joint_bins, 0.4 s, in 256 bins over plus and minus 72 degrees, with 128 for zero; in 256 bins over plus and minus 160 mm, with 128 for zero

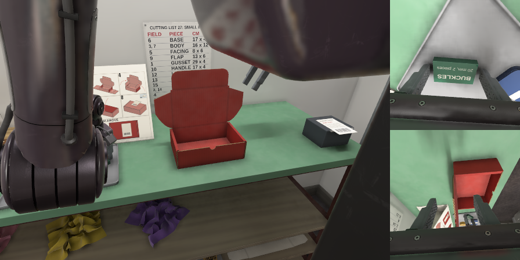R joints 90 50 -111 86 -50 25 41, 531 -185 216, 0 50 -86, -100 0 0, 62. L joints -3 13 12 85 -27 -72 52, 458 372 22, 16 13 -98, -59 80 1, 84. Torso joints 927. Base. Camera -144 192 434, 85 -21 -48, -24 -97 0

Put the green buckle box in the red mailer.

128 128 128 128 128 128 128 143 128 126 132 132 125 125 127 153 128 128 128 128
